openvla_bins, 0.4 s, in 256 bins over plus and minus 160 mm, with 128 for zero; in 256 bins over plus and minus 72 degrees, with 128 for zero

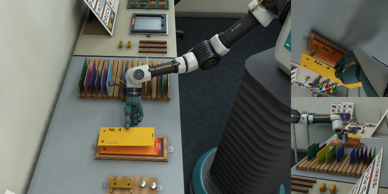R -75 128 1194, -12 79 -61, 10 62 78, 0, tips 14 41 124, 23 53 125, 6 54 125, -10 43 56, -22 42 51. Base. Camera 1853, 0 -68 -74

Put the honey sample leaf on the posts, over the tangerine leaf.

128 132 133 128 128 128 0 128 128 128 128 128 128 128 128 128 128 128 128 128 128 128 128 128 128
